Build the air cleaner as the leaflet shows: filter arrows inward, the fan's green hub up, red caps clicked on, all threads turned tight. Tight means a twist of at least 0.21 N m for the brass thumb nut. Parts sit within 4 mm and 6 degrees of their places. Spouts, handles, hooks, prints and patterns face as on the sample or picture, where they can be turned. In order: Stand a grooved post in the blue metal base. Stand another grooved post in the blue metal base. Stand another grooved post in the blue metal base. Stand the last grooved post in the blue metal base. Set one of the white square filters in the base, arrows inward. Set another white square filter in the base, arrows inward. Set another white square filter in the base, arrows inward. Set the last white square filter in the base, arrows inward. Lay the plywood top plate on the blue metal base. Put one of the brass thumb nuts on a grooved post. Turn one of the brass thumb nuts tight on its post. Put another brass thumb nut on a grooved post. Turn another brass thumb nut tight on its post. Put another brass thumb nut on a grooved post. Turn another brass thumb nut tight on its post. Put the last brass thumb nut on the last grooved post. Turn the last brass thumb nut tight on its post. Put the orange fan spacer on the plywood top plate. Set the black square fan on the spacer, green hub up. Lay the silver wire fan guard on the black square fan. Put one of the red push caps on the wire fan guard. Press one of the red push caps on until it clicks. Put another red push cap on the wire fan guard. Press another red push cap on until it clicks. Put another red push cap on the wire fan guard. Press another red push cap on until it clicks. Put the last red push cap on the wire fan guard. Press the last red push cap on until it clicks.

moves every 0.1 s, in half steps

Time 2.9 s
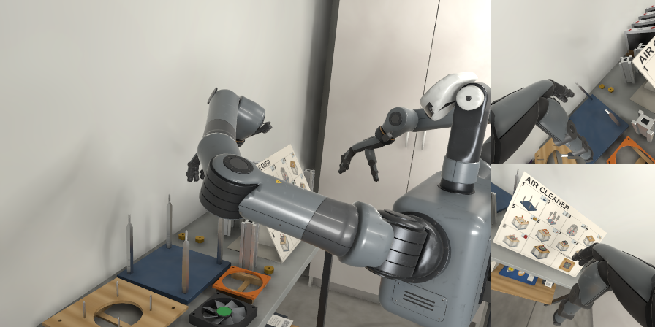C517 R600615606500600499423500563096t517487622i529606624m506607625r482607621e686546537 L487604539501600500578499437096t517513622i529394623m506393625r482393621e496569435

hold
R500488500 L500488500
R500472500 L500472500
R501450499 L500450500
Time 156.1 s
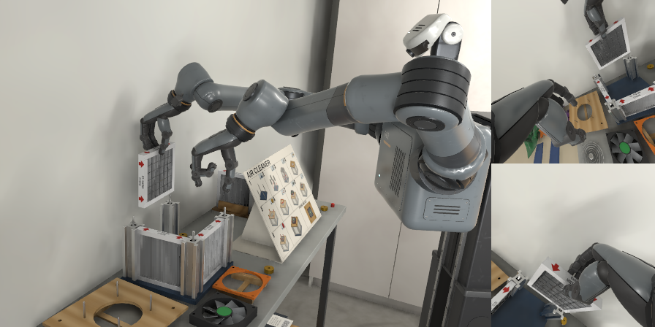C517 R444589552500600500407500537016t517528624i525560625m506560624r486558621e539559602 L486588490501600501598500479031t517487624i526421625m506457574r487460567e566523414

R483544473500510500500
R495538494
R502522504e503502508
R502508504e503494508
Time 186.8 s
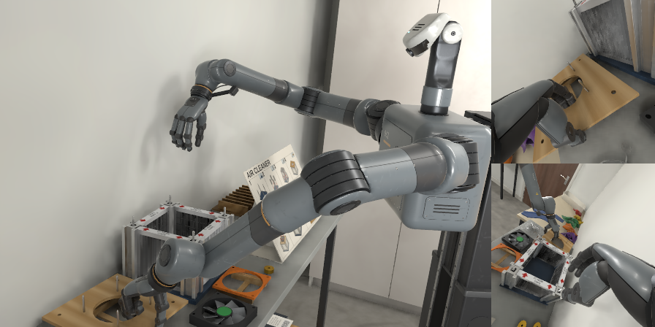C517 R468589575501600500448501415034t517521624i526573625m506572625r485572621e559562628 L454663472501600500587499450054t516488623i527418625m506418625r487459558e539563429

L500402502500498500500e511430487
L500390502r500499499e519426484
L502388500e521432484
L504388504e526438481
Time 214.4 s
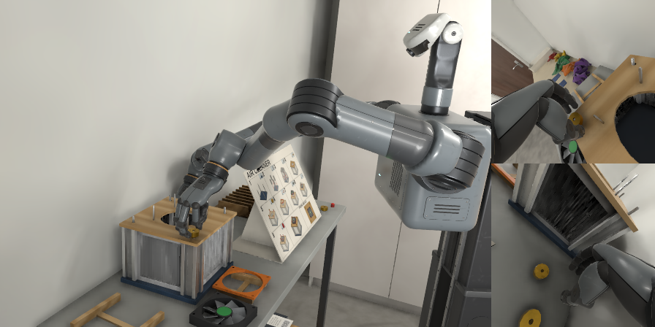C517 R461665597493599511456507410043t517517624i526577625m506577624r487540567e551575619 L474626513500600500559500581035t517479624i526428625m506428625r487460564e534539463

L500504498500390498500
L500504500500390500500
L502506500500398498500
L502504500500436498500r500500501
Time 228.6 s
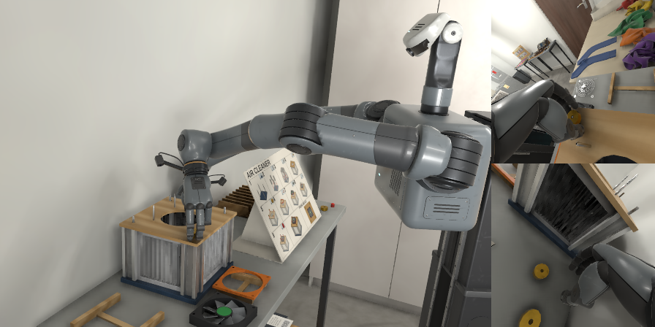C517 R461665597493599511456507410043t517517624i526577625m506577624r487540567e551575619 L474628513500600500473500596030t517476624i526431625m506430625r487460567e533553482

L500498500500502500500t500494500i499507500m500506500
Lt500495499i499507499m500501499
L500500500500502500500t500498499i499507499
L500500500500510500500t500498499i500502499m500503499
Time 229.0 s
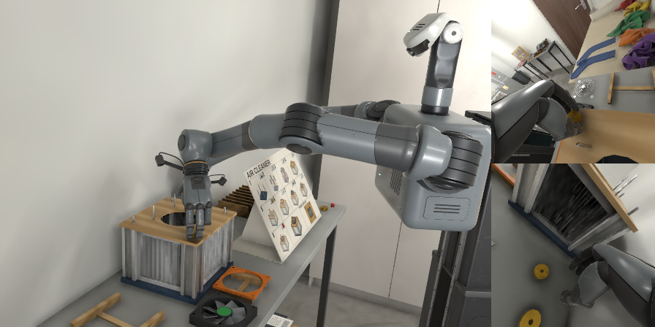C517 R461665597493599511456507410043t517517624i526577625m506577624r487540567e551575619 L474628513501600500475500597023t516473624i525436625m506432625r487460567e533553482

L500498502500546500500t501494499i500503499m500506499r500500499
L500498502500582500500t501491498i500504499m500506499r500500497
L502498500500602500500t501491498e504438433
L502498500500608500500t500490498i500505499m500506498r500500497
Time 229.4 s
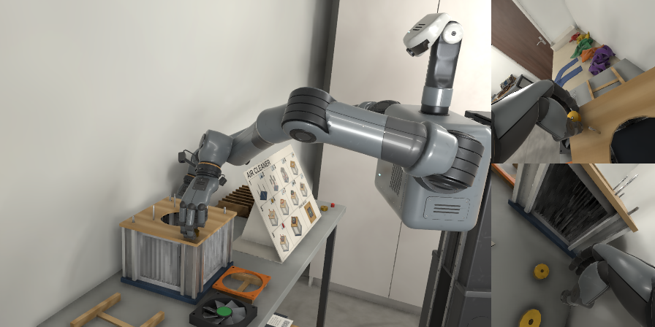C517 R461665597493599511456507410043t517517624i526577625m506577624r487540567e551575619 L474628513501600499537500593021t517472624i525437625m506434625r487460564e533544472

L502498500500608500500t500489497i500505498r500500497e511450423
L502500498502608500500t500488497r500500497
L502500496502608500500r500500497e520466412
L501498494500608500500r500500497
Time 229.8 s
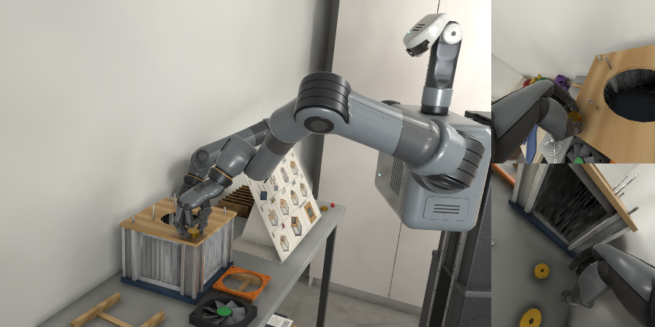C517 R461665597493599511456507410043t517517624i526577625m506577624r487540567e551576619 L475628513501600499593499536020t518472624i525437624m506434625r487460560e536535455

R500498498 L499498494500608500500e524488413
L499498492502608500500t499488497r500499498
L497498492502610500500e522494440
R500500498 L497500492502602500500e518480476
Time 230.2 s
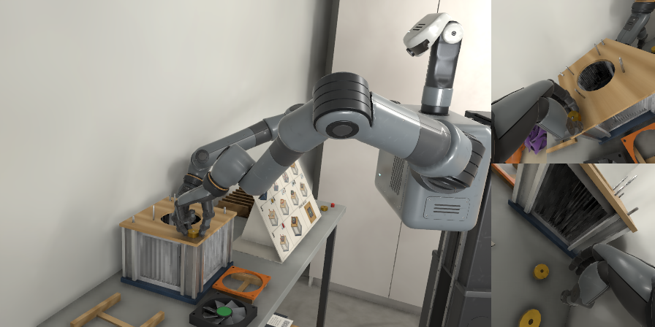C517 R461665597493599511456507410043t517517624i526577625m506577624r487540567e551575619 L476628513501600499594498465020t518472624i525437624m506434625r487459558e540533439

L495498492502562502500r500499499e510480499
L491498493502520502500e504492500
hold
R500500500 L491498495500498500500
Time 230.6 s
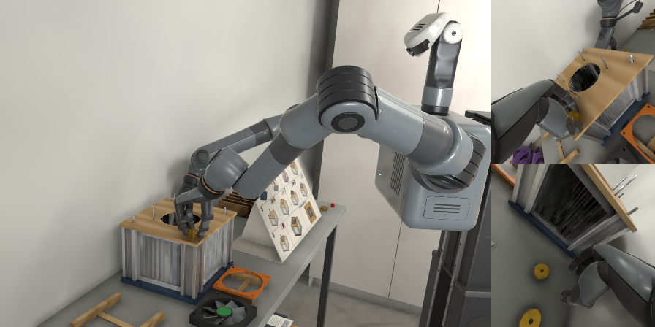C517 R461665597493599511456507410043t517517624i526577625m506577624r487540567e551575619 L476628513501600500580500440020t518472624i525436624m506434625r487458557e542531439

hold
hold
L491498495500494500500t498492498i500504499m500504499r500499499
L491496495500486500500t499497500i500501500m500502500r500500499
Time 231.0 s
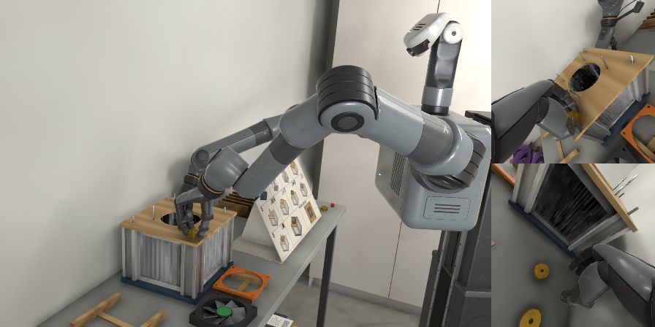C517 R461665597493599511456507410043t517517624i526577625m506577624r487540567e551575619 L476628513501600500581499441020t518472624i525436624m506434625r486458557e542530439

L491496495500452500500t500501500i500499500m500499500r500501500
L491496495500412500500t500501500i500499500m500499500r500501501e489518509
L494494497500392500500t501501500i500498500m500498500r500500501e482508542
L496494500500390502500t500501500i500498500m500497500
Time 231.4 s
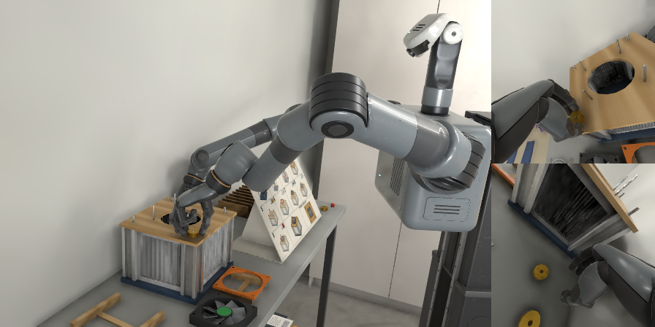C517 R461665597493599511456507410043t517517624i526577625m506577624r487540567e551576619 L475627512501600500600499501027t517476624i525434625m506432625r487458557e539533442

L498496502498390502500t500503500i501494500m500495500r500500501e477502580
R500500502 L498500502498390500500t500503499r500501505
L498502502498390498500r500502506e479524594
L498504502500390498500t500501499r500501506
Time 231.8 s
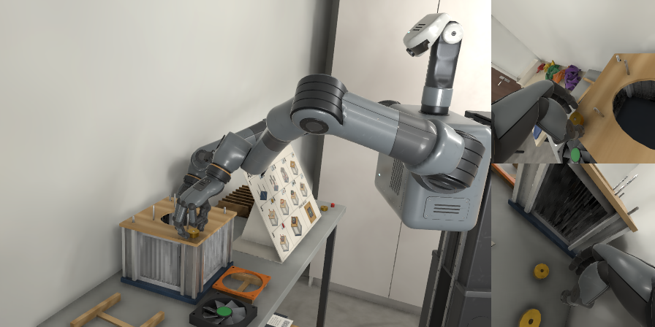C517 R461665597493599511456507410043t517517624i526577625m506577624r487540567e551575619 L474627513500600500567500574035t517479624i526428625m506428625r487460562e535536459

L500504502500390500500m500500499r500500505
L502506500500390498500t500499500r500500503e492552583
L502506500500390498500r500500502
L500504502500398498500
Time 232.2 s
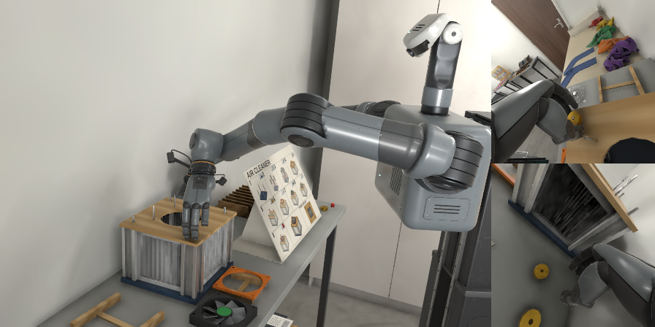C517 R461665597493599511456507410043t517517624i526577625m506577624r487540567e551576619 L474627513500600500491500600034t517478623i526428625m506428624r487460566e533547476

L502504502498438498500
L502502500498480500500
hold
hold
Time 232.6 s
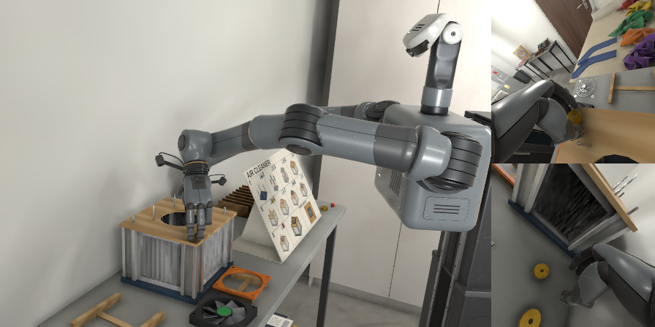C517 R461665597493599511456507410043t517517624i526577625m506577624r487540567e551576619 L475628513500600499473501596034t517478623i526428625m506428624r487460566e533553482

hold
hold
L498500500t500496500i499505500m500504500
hold
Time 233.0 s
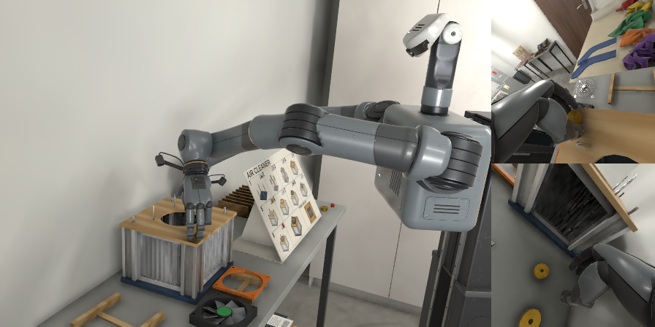C517 R461665597493599511456507410043t517517624i526577625m506577624r487540567e551576619 L474628513500600499474501596031t517477623i526430625m506430624r487460566e533553482

Lt500496500i499505500m500504500
L502500500500502500500t500496500i499506500m500504500
Li499506500m500504500
L500500500500510500500t500497500i499506500m500502500
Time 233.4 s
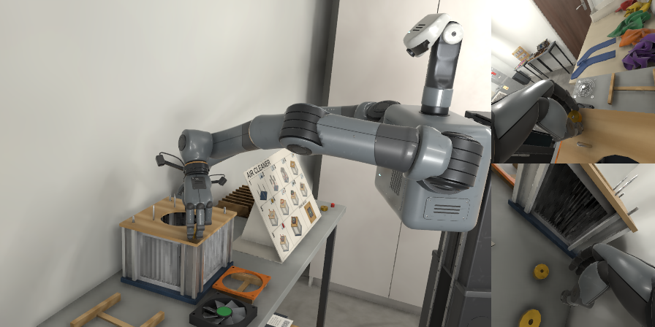C517 R461665597493599511456507410043t517517624i526577625m506577624r487540567e551576619 L475628513500600499475501597023t517473624i525435625m506433625r487460566e533553482

L500500500502546500500t500498499i500502499
L500500502502582500500t500494499i500503499m500502499r500500498e499444450
L500500502500602500500t501490497i500505498m500505498r500500497
L502498500500608500500i500506498
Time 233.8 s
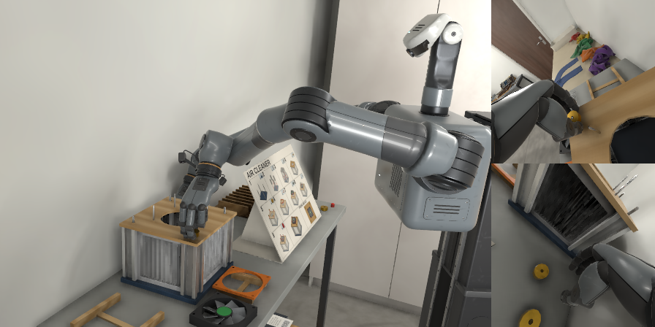C517 R461665597493599511456507410043t517517624i526577625m506577624r487540567e551576619 L474628513500600500537500593021t517472623i525436625m506434624r487460564e533544472

L502498498500608500500t500489497i499507498m500506498r500500497e511450421
L502498498500608500500r500500497
L502498498500610500500e518468414
L499498494502610500500r500500497
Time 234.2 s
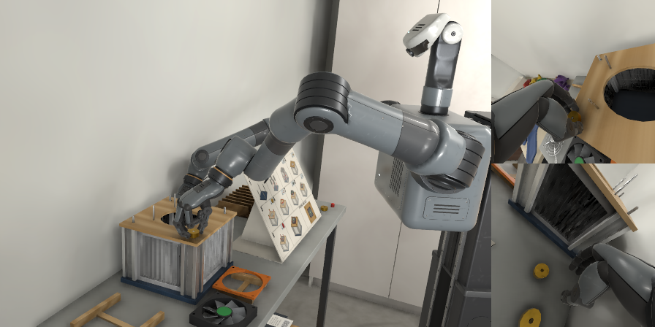C517 R461665597493599511456507410043t517517624i526577625m506577624r487540567e551576620 L475628513501600499593500536020t518473623i525437625m506434624r487460561e536535455

L499498494502608500500e524488411
R500500498 L499498492502608500500
L497498492502608500500t500488497r500499498e523494442
L497500492502600502500e518480476
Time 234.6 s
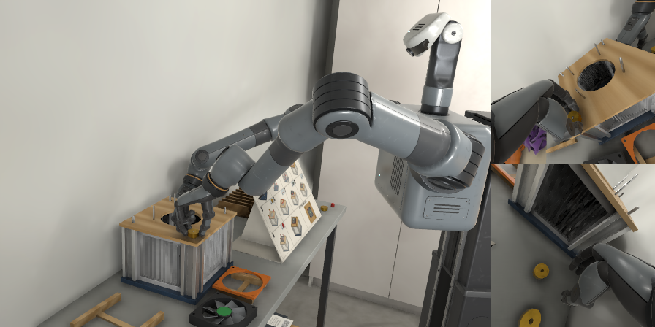C517 R461665597493599511456507410043t517517624i526577625m506577624r487540567e551575619 L475628513501600499590499456020t518472623i525437625m506435624r487459559e540533439

L495498492502562502500e510480499
Lr500499498e504492502
L491498493500502500500
R500498498
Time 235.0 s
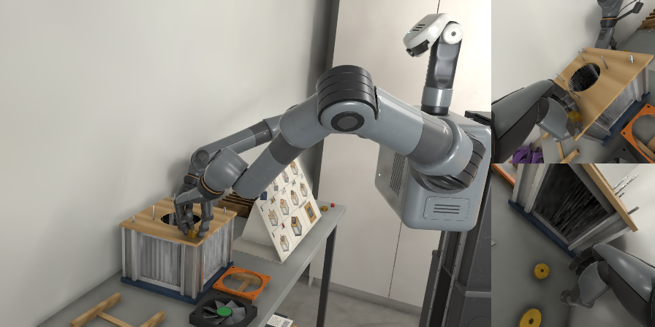C517 R461665597493599511456507410043t517517624i526577625m506577624r487540567e551576619 L476628513501600500580499440020t518472623i525437625m506434624r487458557e542530439

R500498500 L491498495t499489497r500499500
Lt499492498i500505499m500504499
L491498495500494500500t500497500i500502500m500501500
R500500498 L491496495500486500500t500501500i500499500m500499500r500501500
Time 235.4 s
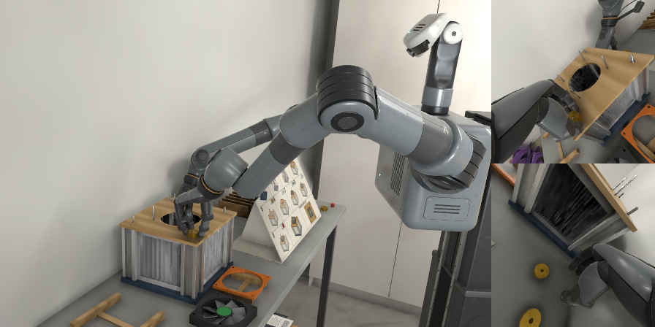C517 R461665597493599511456507410043t517517624i526577625m506577624r487540567e551576619 L476628513501600500581499441022t518473623i525436625m506434625r486457557e542530439

L493496495500452500500t500501500m500499500
L493496495500414500500t500501500i500498500m500498500e489520507
L496496496500394502500t500502500i500498500m500497500
L498496500498390502500t500504500i501495500m500495500r500500501e476500568
